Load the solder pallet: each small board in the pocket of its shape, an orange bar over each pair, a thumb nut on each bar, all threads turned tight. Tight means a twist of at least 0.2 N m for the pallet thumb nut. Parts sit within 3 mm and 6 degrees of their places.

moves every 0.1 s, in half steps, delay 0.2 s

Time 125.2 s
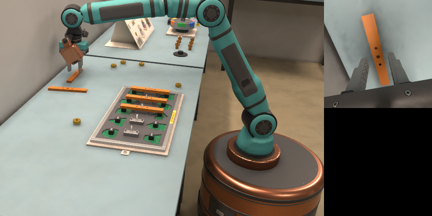C526 R416657641500600500599500484036

R503516501
hold
R503504501500500500464
hold
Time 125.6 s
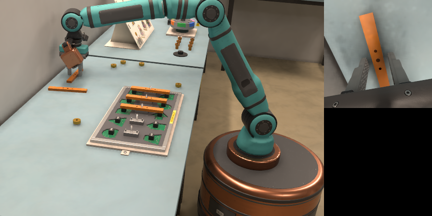C526 R416660641500600500599500484036

hold
hold
R503496501
R504482499
R507464491500498500500
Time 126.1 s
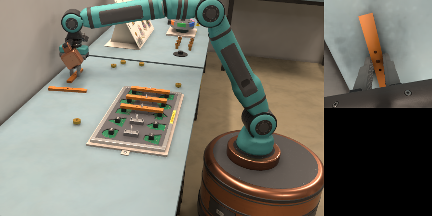C526 R416660641500600500599500484019

R524448464500492500500
R545446435500486500500
R564456407500476500500
R573466393500468500500
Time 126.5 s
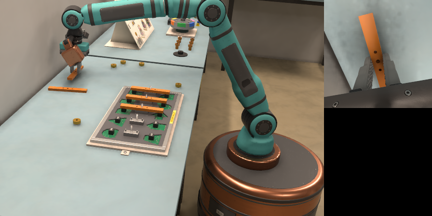C526 R420653634500600500599500489019

R577478385500458500500
R578482382500452500500
R578484382499446498500
R578484384497446499500
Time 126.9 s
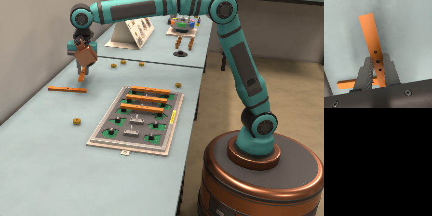C526 R431650618500600501600500509019

R578484384497446499500
R578484382498446501500
R580484382500444500500
R578484382500444500500
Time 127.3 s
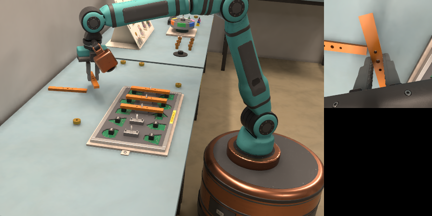C526 R444648598500600500592500539019

R578482384499446498500
R578484384499446498500
R578484384499446498500
R578484382497446499500
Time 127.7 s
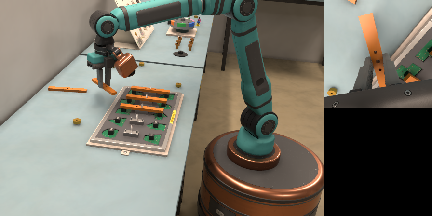C526 R459646576500600501572500569019

R578482382497446499500
R578484382498446501500
R580484384500446500500
R578484384500448500500
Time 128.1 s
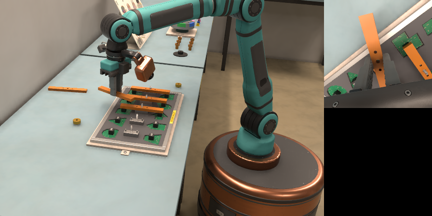C526 R472643557500600500547500588019

R574488390499454498500
R566496402499462498500
R550506426499472498500
R534512452498482501500
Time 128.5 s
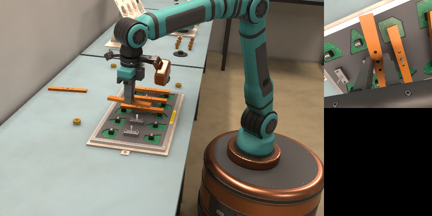C526 R482642541500600501525499597019

R518510475
R510504492498496501500
hold
hold
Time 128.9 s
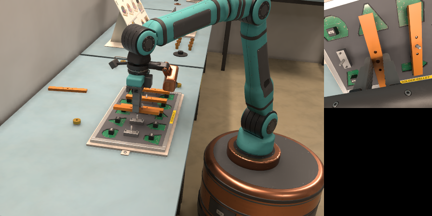C526 R487644534500600500517500599019

hold
R503502503
R503506503
R503510503
R503510503
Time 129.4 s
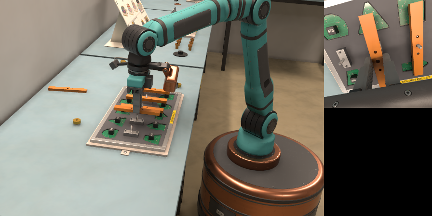C526 R487645534500600500517500599019

R503512501
R501514502
R501518502
R501520502
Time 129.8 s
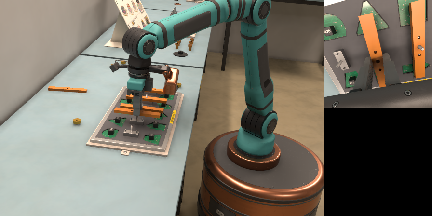C526 R487648534500600500517500599019

R503518501
R503514501
R503510501
R503506501
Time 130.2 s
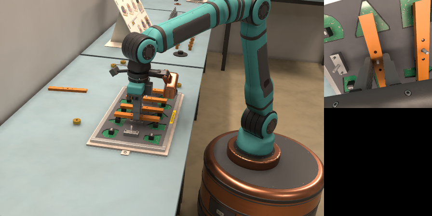C526 R487651534500600500517500599019

R503504501
R501502502500500500517
hold
hold
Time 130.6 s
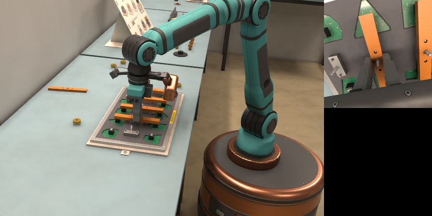C526 R487653534500600500517500599036

hold
R503494503
R503478503
R499460507
R482438520
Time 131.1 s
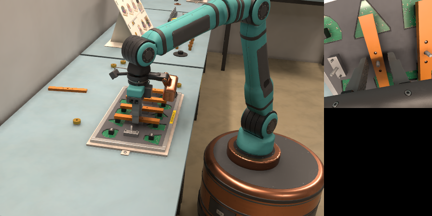C526 R487653534500600500517500599036

R463428541
R438444566500498500500
R420470584500496500500
R409494595500494500500
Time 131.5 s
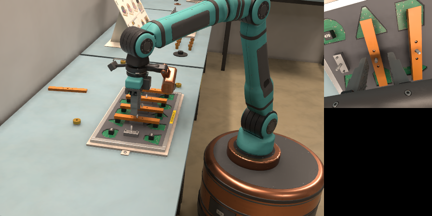C526 R483643538500600500517500599036

R406508598
R407512600501494502500
R407514600501494502500
R405514601501494502500
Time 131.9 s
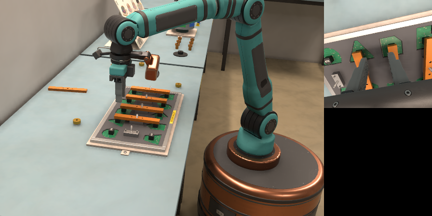C526 R468642553501600500514500599036

R405512601
R404514599500496500500
R404514599501494502500
R405514601501494502500
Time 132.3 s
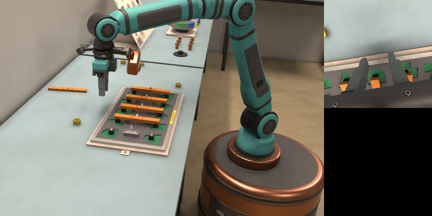C526 R452645569500600500511500599036

R405514601501494502500
R407512600
R406514598500496500500
R412516592502496499500
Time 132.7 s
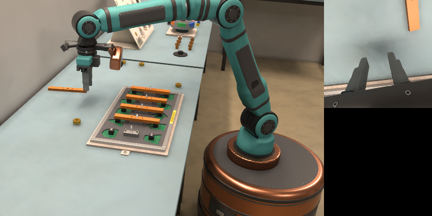C526 R435648585500600500508500600036

R421522583503496501500
R443524562501496502500
R464524540
R485516521
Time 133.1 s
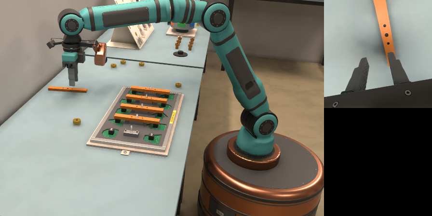C526 R419652601500600500505500600036

hold
hold
hold
R501506502
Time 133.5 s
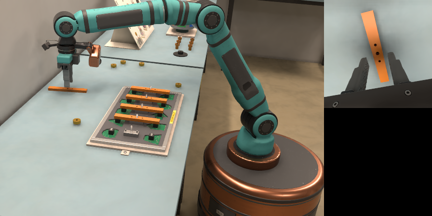C526 R417654603500600500504500600036

R501516502
R503524501
R503522501
R502518499
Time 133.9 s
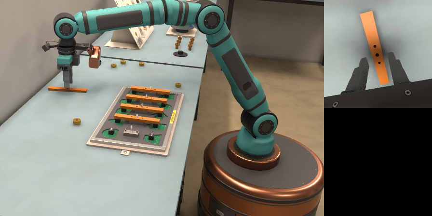C526 R417657603500600500504500600036

R503514501
R503510501
hold
hold
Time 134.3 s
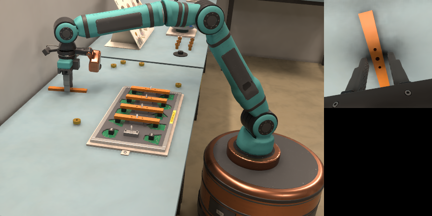C526 R417660603500600500504500600036

R501498502500500500464
hold
hold
hold
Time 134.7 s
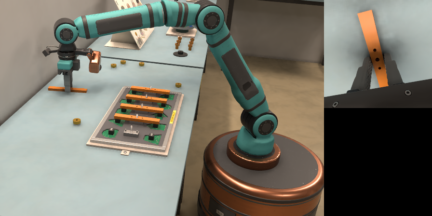C526 R417660603500600500504500600019

R503494501
R504480499
R508464493
R527450470
R546446443
R565452416500502500500
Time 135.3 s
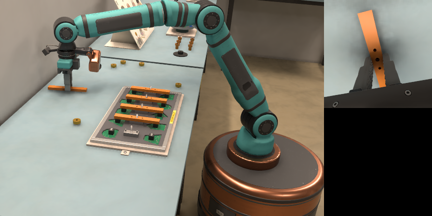C526 R418656602500600500505500600019

R575466403500504500500
R581476396500504500500
R582482394500504500500
R584482393500504500500
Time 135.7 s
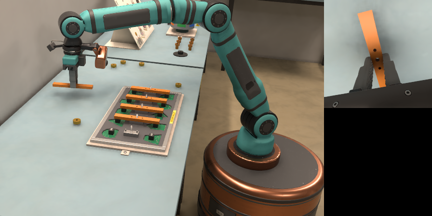C526 R429650587500600501506499600019

R584482393498504501500
R583482391497504499500
R583482391497504499500
R583482391499506498500
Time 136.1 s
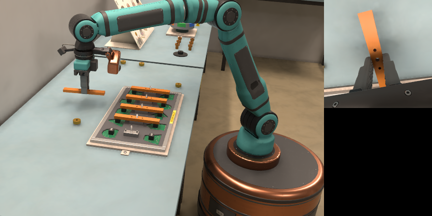C526 R441648571499600501508499600019

R584482393
R582482394500506500500
R582482394
R582482394498504501500
